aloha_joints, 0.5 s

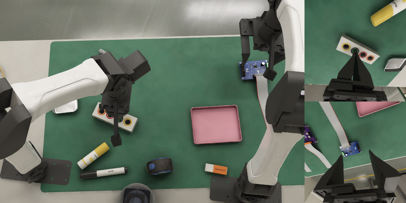R joints 0 28 70 85 88 -4, 398 -296 118, -6 3 -100, -7 100 4, 75. L joints 47 10 112 58 91 47, 228 80 43, 1 1 -100, -1 100 1, 3. Camera 13 -46 946, 29 3 -96, 10 -100 -1
[0.812, 0.172, 1.950, 1.019, 1.583, 0.819, 0.04, 0.004, 0.494, 1.229, 1.477, 1.539, -0.068, 1.00]

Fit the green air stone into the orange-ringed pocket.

[0.812, 0.171, 1.919, 1.062, 1.583, 0.820, 0.00, 0.004, 0.494, 1.229, 1.477, 1.539, -0.068, 1.00]
